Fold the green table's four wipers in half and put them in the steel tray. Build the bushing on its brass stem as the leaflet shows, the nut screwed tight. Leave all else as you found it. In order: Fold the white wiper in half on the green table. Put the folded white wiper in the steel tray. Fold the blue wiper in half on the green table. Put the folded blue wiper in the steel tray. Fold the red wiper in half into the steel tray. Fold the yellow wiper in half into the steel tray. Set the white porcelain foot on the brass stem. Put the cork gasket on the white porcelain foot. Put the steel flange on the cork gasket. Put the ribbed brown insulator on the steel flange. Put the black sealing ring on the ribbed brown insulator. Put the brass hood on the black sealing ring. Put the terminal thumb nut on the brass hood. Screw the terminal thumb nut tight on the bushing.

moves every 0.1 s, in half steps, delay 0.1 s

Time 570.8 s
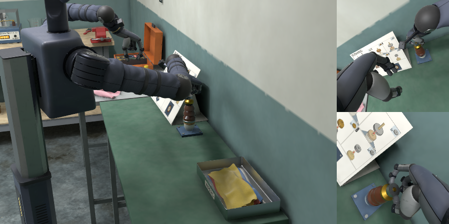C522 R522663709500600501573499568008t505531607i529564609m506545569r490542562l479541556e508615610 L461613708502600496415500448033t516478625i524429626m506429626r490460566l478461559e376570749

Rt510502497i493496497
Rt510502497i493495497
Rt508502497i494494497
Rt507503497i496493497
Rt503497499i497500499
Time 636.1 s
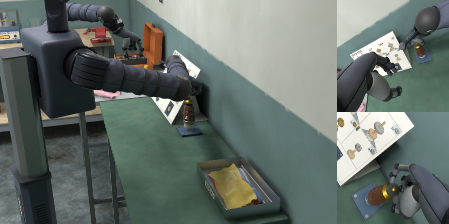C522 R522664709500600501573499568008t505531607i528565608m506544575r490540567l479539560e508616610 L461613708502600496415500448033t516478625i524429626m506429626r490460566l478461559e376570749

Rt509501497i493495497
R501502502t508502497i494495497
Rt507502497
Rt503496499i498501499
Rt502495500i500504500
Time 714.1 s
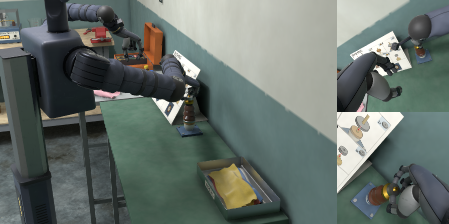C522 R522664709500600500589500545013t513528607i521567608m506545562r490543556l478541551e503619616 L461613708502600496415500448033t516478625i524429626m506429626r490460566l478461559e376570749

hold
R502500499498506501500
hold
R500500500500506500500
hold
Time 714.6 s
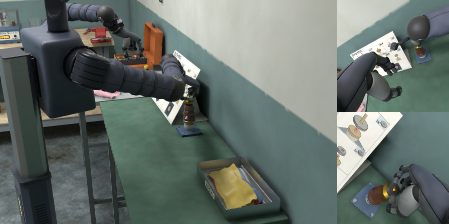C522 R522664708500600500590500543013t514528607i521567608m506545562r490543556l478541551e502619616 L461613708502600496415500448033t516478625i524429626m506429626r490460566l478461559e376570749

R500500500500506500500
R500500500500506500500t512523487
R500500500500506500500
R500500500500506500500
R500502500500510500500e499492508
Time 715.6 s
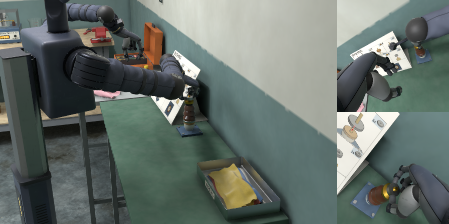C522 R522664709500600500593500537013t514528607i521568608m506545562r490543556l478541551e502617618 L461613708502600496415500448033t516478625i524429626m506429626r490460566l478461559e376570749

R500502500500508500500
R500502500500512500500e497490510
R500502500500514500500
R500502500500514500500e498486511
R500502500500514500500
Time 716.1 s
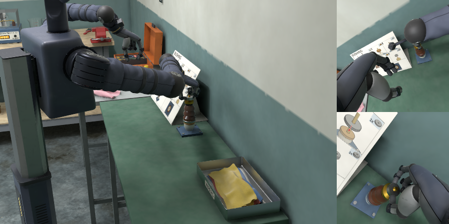C522 R522664709500600500595500532013t514528607i521568608m506545562r490543556l478541551e502616619 L461613708502600496415500448033t516478625i524429626m506429626r490460566l478461559e376570749

R500502500500514500500e497486512
R502502499500514500500
R502502499498514501500e495486513
R502502499498514501500
R500502500500514500500
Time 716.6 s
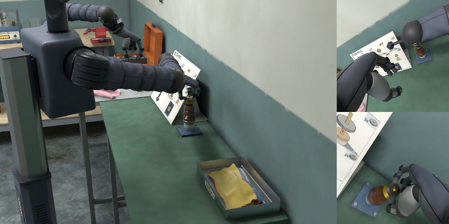C522 R522664709500600500597500524013t514528607i521568608m506545562r490543556l478541551e502612621 L461613708502600496415500448033t516478625i524429626m506429626r490460566l478461559e376570749

R499502498500516500500
R500502497500514500500
R502502499500510500500
hold
hold
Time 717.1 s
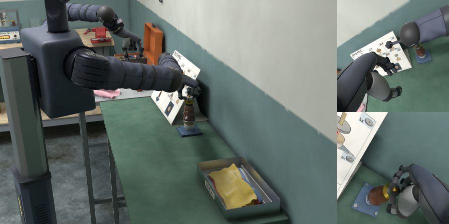C522 R522664709500600500598500517013t513528607i521568608m506545562r490543556l478541551e501612623 L461613708502600496415500448033t516478625i524429626m506429626r490460566l478461559e376570749

hold
Rt507513495i499487494
Rt500501500i500499500
Rt500498500i500501500
Rt500497500i500503500
R499500498t500496501i500505500
Rt500492501i499508500m500499503r500499502l500499501
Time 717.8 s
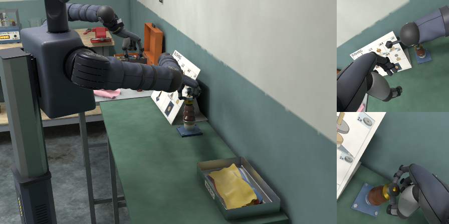C522 R522665708500600500599500516016t513526607i521569608m506545562r490543556l478541551e500612623 L461613708502600496415500448033t516478625i524429626m506429626r490460566l478461559e376570749

Rt501492501i497507500m500499507r500498506l500498505
Rt502494500m500498507r500499504l500499504
Ri497502500m500499507r500497504l500499503
Rt502499499i498501500m500500505r500499505l501499504
Ri498500500m500501504l501499504
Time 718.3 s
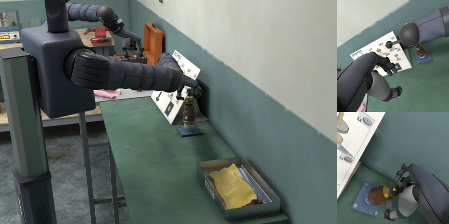C522 R522665708500600500599500515028t514517608i518577608m506543570r490541560l478540555e500612623 L461613708502600496415500448033t516478625i524429626m506429626r490460566l478461559e376570749

Rl501500504
Rt501500500r500500502
hold
R500500500
R500494500t499494507i499508510e503490500 Lt499508500i500492500m500492500
R500480500500498500500t499489514i499513517e510474500 Lt499516500i500483500m500484500
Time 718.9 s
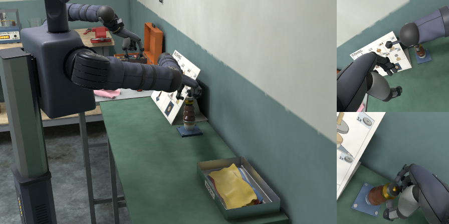C522 R522665708500600500599500515029t516517607i516577608m506544574r490540566l479539560e500612623 L461613708502600496415500448033t516478625i524429626m506429626r490460566l478461559e376570749

R502466499500494500500t498479516i499523514e515468497 Lt500523500i500476500m500476500
R502454499500490500500t499478510i500520506e517468493 Lt500526499i500474499m500474500
R501448494500488500500t503484503 Lt500521498i500481498m500479499
R499450488498486501500t501492499i501505499 Lt500512498m500488499
R496454473498486501500t500496499
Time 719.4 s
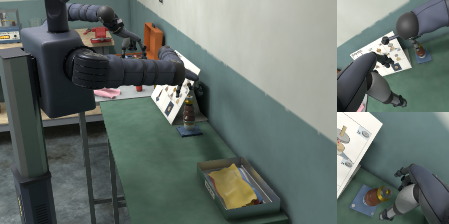C522 R522655708500600500598500522068t515491624i515605624m506544574r490540566l479539560e504605621 L461613708502600495415500448095t515508624i524398625m506398626r490460566l478461559e376570749

R492458454500488500500
R487462440500488500500 Li500499500
R484468433500488500500
R483474431498488501500
R481478435500488503500e529488437
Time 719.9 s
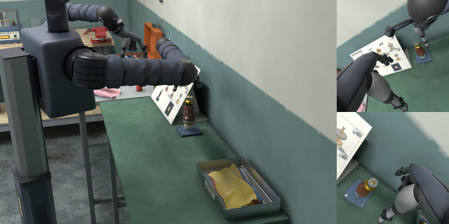C522 R519644696501600500594499533072t515487623i516606623m506544574r490540566l479539560e513602608 L461613708502600495415500448096t515512623i524394624m506394625r490460566l478461559e376570749

R478480442498490501500
R476480446498490501500
R473480445498490501500
R472482444498490501500
R469484443500490500500
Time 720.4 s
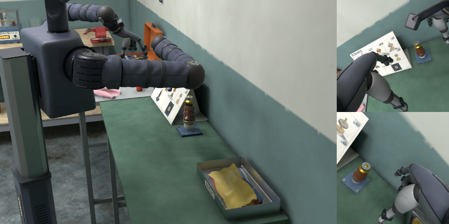C522 R513639680500600500591500542072t515487623i516606623m506544574r490540566l479539560e519600594 L461613708502600495415500448096t515512623i524394624m506394625r490460566l478461559e376570749

R468484442500490500500
R465486444498490501500
R462488444498492501500e507494461
R462492446498492501500e506490464
R465494451498492501500
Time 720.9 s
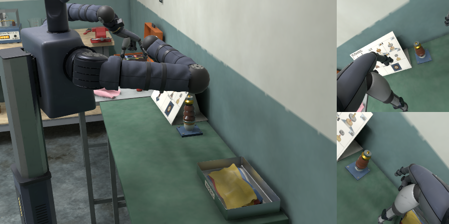C522 R504635665500600500586500550072t515487623i516606623m506544574r490540566l479539560e521599582 L461613708502600495415500448096t515512623i524394624m506394625r490460566l478461559e376570749

R469496460498494501500
R475498469500496500500
R483500480
hold
hold
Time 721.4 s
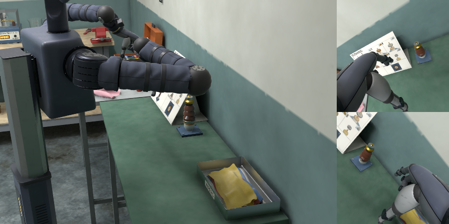C522 R497634655501600500584499555072t515487623i516606623m506544574r490540566l479539560e522599576 L461613708502600496415500448096t515512623i524394624m506394625r490460566l478461559e376570749

hold
hold
hold
hold
hold
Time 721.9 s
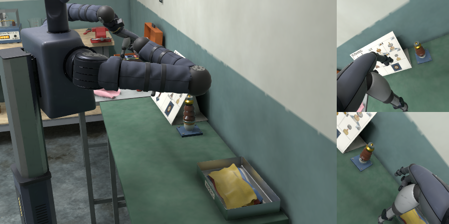C522 R496634655500600500584500554072t515487623i516606623m506544574r490540566l479539560e522599576 L461613708502600496415500448096t515512623i524394624m506394625r490460566l478461559e376570749

hold
hold
hold
hold
hold
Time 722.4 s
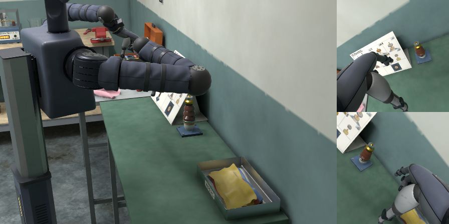C522 R496634655500600500584500554072t515487623i516606623m506544574r490540566l479539560e522598576 L461613708502600496415500448096t515512623i524394624m506394625r490460566l478461559e376570749

done
